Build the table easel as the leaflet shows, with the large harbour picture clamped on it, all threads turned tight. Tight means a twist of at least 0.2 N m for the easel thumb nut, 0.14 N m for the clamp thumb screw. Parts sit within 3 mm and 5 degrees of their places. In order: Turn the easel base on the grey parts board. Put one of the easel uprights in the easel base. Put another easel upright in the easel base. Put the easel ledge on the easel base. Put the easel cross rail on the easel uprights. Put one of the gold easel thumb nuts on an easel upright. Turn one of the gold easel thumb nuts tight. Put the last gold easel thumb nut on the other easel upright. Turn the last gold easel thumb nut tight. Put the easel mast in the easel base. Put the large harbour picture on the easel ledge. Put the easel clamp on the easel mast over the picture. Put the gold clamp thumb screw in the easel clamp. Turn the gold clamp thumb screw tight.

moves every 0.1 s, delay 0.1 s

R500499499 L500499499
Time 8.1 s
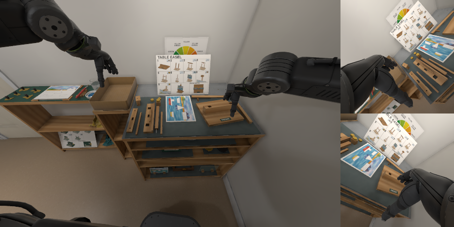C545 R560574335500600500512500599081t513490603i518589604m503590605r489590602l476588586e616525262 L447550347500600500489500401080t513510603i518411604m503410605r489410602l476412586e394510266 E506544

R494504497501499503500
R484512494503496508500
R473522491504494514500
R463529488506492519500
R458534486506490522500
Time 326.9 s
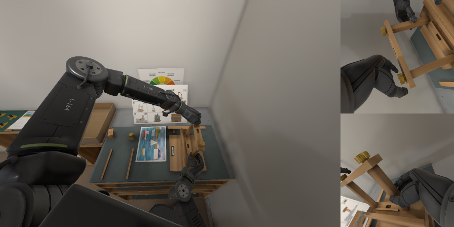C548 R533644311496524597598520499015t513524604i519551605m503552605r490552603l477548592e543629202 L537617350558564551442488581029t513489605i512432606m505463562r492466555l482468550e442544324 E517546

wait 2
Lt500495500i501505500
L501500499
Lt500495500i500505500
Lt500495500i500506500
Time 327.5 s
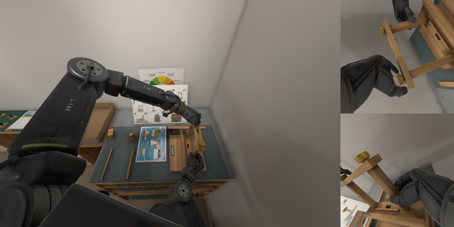C548 R533644311496524597598520499015t513524604i519551605m503552605r490552603l477548592e543629202 L537617350558564551443488581023t513485605i513436606m505463562r492466555l482468550e442544324 E517546

Rr500496499 Lt500496500i500506500
L500499499t500495500i500506500
Lt500495500i500506500
Lt500495500i500506500
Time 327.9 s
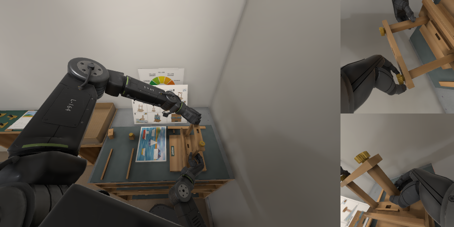C548 R533644311496524597598520499015t513524604i519551605m503552605r490552603l477548592e543629202 L537617350558564551443488581014t513480605i513442606m505463562r492466555l482468550e442544324 E517546

Lt500495500i500503500
Lt500491498i501511497
Lt502475491i504526489m500500498r500500498l501499498
Lt505462480i508538478m500500497
L500499499499504500500t505460477i508539474r500500497
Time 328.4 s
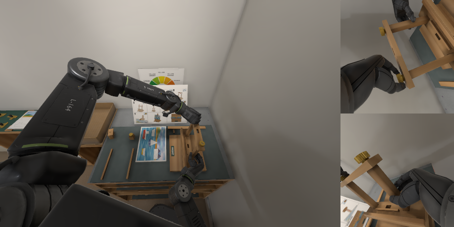C548 R533644311496524597598520499015t513524604i519551605m503552605r490552603l477548592e543629202 L537617350558563551442488581009t513476605i515445606m505463560r492466554l482467549e442544324 E517546

L499500500498510500500t505460477i507541474m500500497l500500498
L499499500496517500500r500500498
L499499500496521500500m500500497r500500498l500500498e515508503
L499499500495523500500t505462478i510542473r500500498l501500498
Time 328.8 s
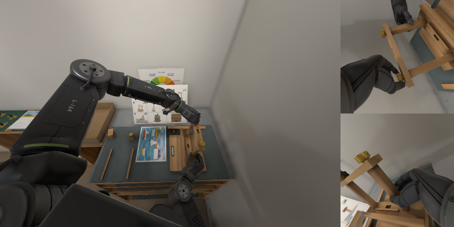C548 R533644311496524597598520499015t513524604i519551605m503552605r490552603l477548592e543629202 L537617350564565541454490588008t514474604i512443606m505463557r492466551l482467547e444546324 E517546

L499499500495524500500t505463479m500500497r500500498
L499499500496520500500r500500498l500500498
hold
Li509541474m500499498r499499498
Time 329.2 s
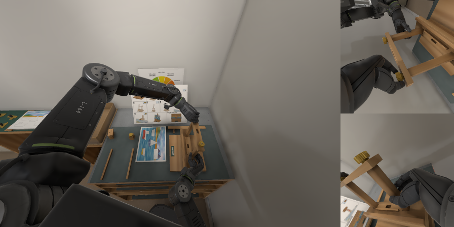C548 R533644311496524597598520500015t513524604i519551605m503552605r490552603l477548592e543629202 L537617350571566523474494596006t514473604i512445605m505463554r492466549l482467544e449549325 E517546

hold
hold
Lt505465480i509538476r500499499l500499499
Lt506470481i505522486
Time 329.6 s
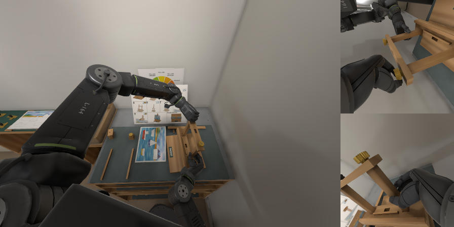C548 R532643311495524597598520500015t512523604i519550605m503551605r490552603l477548592e543629201 L537617350572566521476495597000t510466601i515462600m505462553r491465547l482466544e450550325 E517546

Lr500499499
L500499498500500501500t508481488i504518487r500499500l500499499
Lt508482489i504518487r500499500
Lt504515509i497484508m500501510r500502509l501502507
